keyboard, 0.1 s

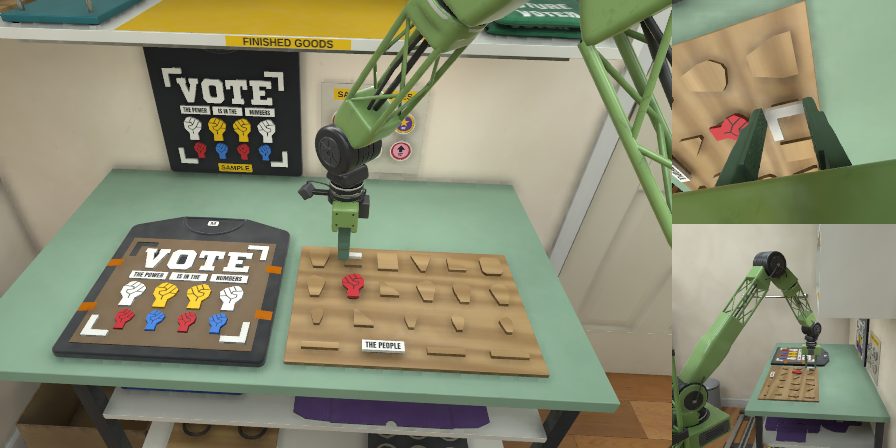R 28 605 710, 0 100 0, 5 0 100, 43. Base. Camera 648, 1 61 80, 100 -2 0

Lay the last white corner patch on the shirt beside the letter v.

> a6 r2 e2 x1
